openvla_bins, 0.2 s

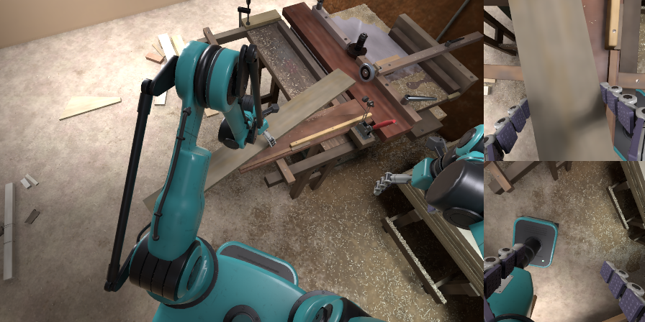R 398 97 652, 0 45 89, 93 33 -17, 116. L 81 -104 1037, 25 24 94, 63 69 -35, 104. Camera 1766, 0 -45 -89

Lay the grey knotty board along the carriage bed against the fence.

128 128 128 128 128 128 255 129 127 134 127 139 147 209
